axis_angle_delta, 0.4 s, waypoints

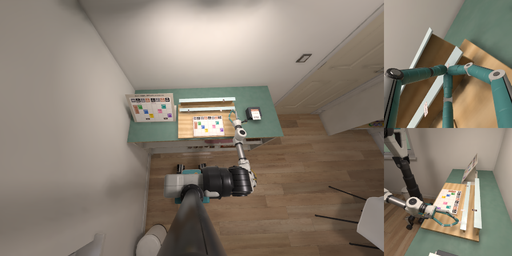R 652 -420 88, 96 1 -29, -29 0 -96, 1, tips 0 -8 199, 5 3 198, -5 3 199. Base. Camera 31 -8 1194, 38 -1 -93, -2 -100 0

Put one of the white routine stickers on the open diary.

position: -2.7 1.7 -0.3; rotation: 0.21 0.88 -0.42 13.8; gripper: 0.0; thumb: 0.0 0.0 0.0; index: -0.3 -0.1 -0.1; middle: 0.2 -0.1 -0.1
base: 0.0 0.0 0.0
